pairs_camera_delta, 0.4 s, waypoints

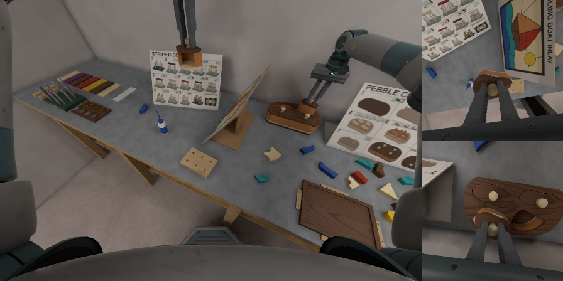R 515 -205 723, 0 61 79, -90 -34 27, 20. L -73 -313 450, 0 62 79, 89 36 -29, 20. Base. Head 0 52. Camera 579, 0 -62 -79

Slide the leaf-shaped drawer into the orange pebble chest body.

R: position x=-1 y=+7 z=+9 grip=-20 | L: position x=+0 y=+0 z=+0 grip=-20 | base forward=+0 left=+0 turn_left=+0.0
